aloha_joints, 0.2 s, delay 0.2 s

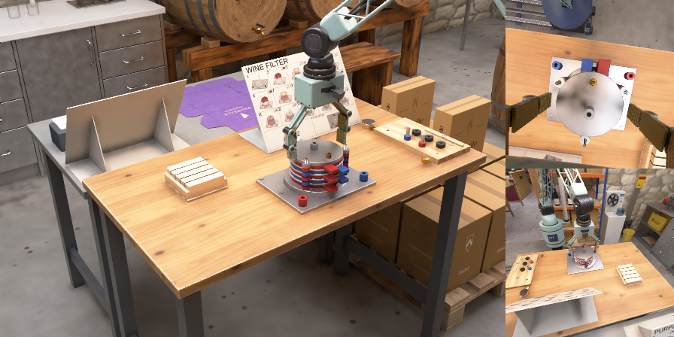R joints -24 34 98 0 48 25, 742 320 93, 0 0 -100, 1 100 0, 176. Torso joints 40. Camera -432 1355 899, 72 -49 -48, -57 -82 -2
[-0.424, 0.595, 1.705, -0.003, 0.846, 0.437, 1.00, 0.040]

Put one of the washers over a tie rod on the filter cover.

[-0.412, 0.571, 1.698, -0.003, 0.878, 0.460, 0.93, 0.040]
